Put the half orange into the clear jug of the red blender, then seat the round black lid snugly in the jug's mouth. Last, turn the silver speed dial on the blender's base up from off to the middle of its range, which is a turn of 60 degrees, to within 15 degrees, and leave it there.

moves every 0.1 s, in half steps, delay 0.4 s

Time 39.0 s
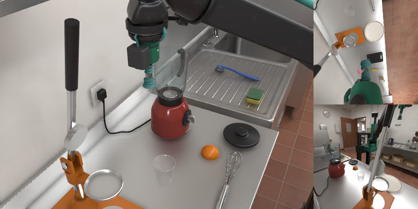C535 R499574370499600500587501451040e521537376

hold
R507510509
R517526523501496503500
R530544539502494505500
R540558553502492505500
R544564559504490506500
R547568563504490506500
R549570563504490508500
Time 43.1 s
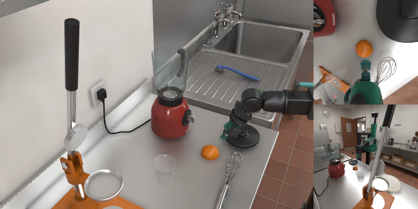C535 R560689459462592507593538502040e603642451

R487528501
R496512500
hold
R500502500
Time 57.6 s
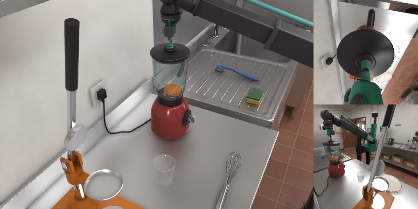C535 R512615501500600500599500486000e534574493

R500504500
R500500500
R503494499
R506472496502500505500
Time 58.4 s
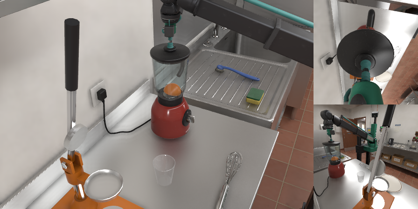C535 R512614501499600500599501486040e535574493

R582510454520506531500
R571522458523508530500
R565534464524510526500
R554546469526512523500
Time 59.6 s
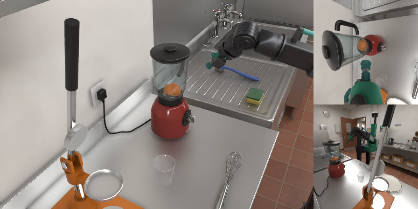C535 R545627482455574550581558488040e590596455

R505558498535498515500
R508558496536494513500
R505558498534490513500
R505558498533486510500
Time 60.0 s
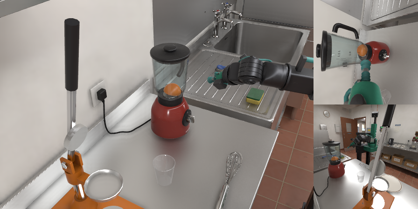C535 R547640481450553569573568501040e596616445

R506560496533482508500
R506560496529478507500
R505566498528476504500
R504568500525474501500
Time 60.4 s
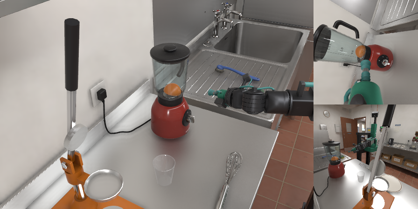C535 R548653481441527576565572524040e601636441

R503572499523470496500
R496578500520470493500
R487580506517472489500
R481566510512478490500
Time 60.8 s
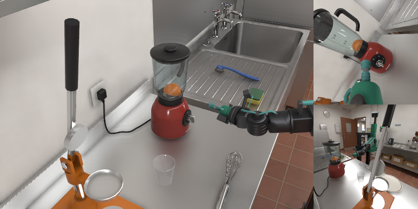C535 R550667480428508569556566550040e608656443

R481542512507486492500
R486522508502492494500
hold
hold
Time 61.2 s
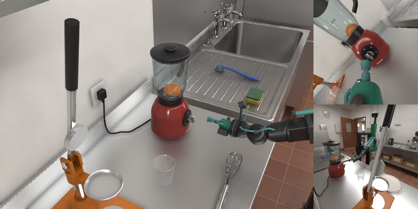C535 R548684481415505553546555569040e612672449

hold
hold
hold
R500498500
hold
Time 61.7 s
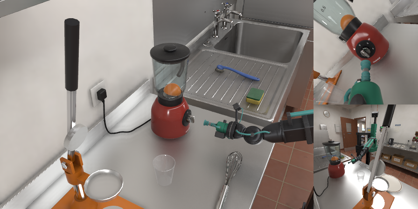C535 R546688482413506549545552573040e611676453

R500498500
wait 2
R482502508
R466504517
R457504522
R460504521
R470502517
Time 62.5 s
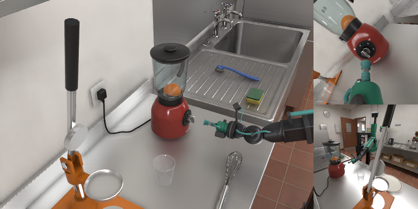C535 R546688482413506549545552573040e611676453

R478502513
R483502511
R484502509499500502500
R489500507488502508500
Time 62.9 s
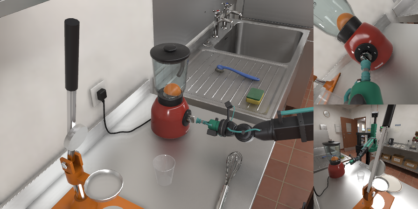C535 R538689486413506549545552573040e602677457

R494500504473502515500
R494500504457502522500
R494500504446504529500
R494500504438506534500
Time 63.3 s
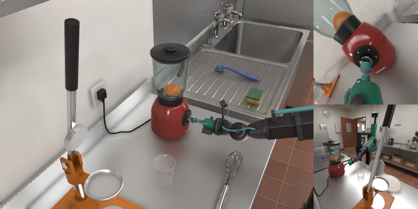C535 R534689488413506549544553573040e598678459

R494502504435504537500
R493502502437504536500
R493502502441504531500
R492502504452502525500
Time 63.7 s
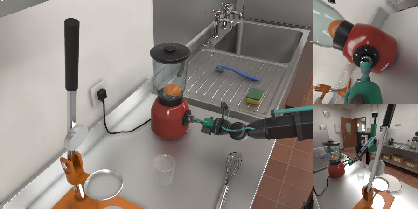C535 R534689488413506549533582548040e598678459

R494502504465502519500
R494502504481502512500
hold
R493502502497500501500
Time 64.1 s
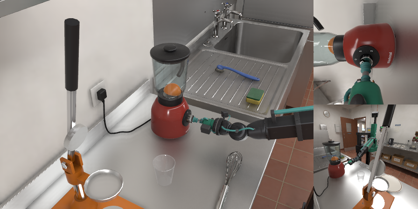C535 R534689488413506549512599510040e598678459

hold
hold
hold
hold
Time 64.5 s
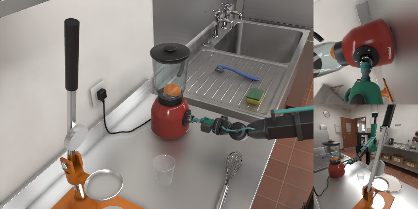C535 R534689489413506549503600494040e598678459

hold
hold
hold
hold
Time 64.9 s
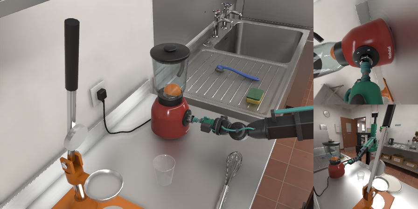C535 R534689489413506549503600493040e598678459

R511500493
R530498483
R548492473
R560484465
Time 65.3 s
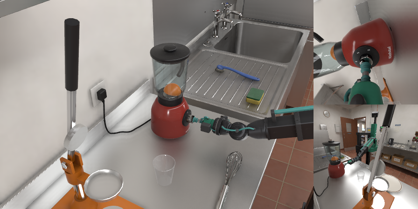C535 R534689489413506549503600493040e598678459

R563472464
R557464468
R543468476
R529478485
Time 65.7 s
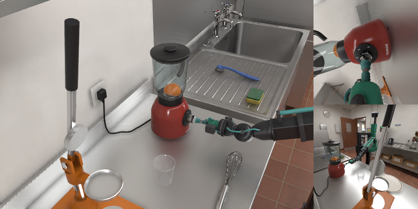C535 R540688485413506549503600493040e604677456

R514488492
hold
R500500500
hold
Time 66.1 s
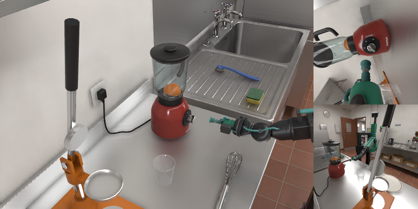C535 R552682478413506549503600493040e617671450

hold
hold
hold
hold
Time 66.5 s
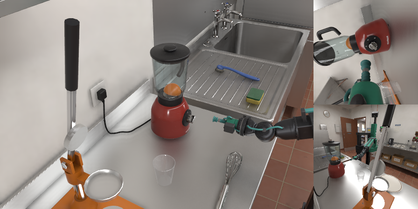C535 R553680477413506549503600493040e619669449

hold
hold
hold
hold
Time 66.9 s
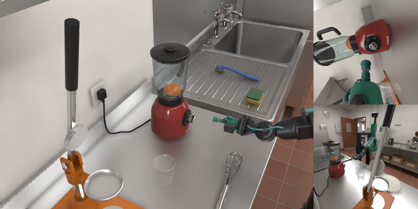C535 R553680477413506549503600493040e619669449

hold
hold
hold
hold
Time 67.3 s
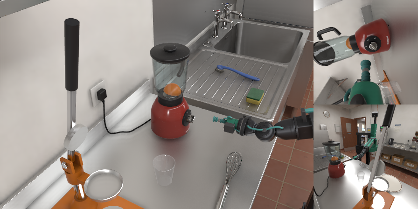C535 R553680477413506549503600493040e619669449

hold
hold
hold
hold
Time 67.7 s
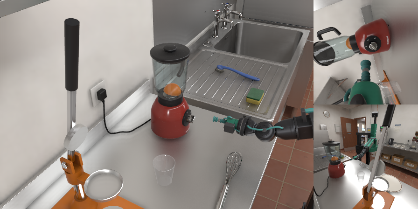C535 R553680477413506549503600493040e619669449

hold
hold
hold
hold
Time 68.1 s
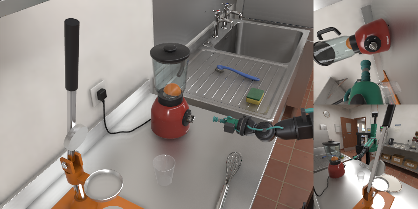C535 R553680477413506549503600493040e619669449

hold
hold
hold
hold
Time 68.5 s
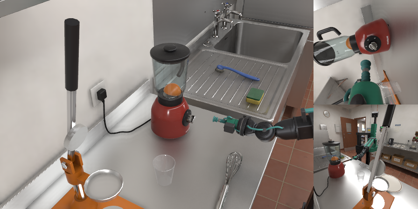C535 R553680477413506549503600493040e619669449

hold
hold
hold
hold
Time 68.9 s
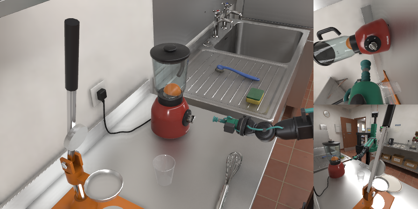C535 R553680477413506549503600493040e619669449

hold
hold
hold
hold
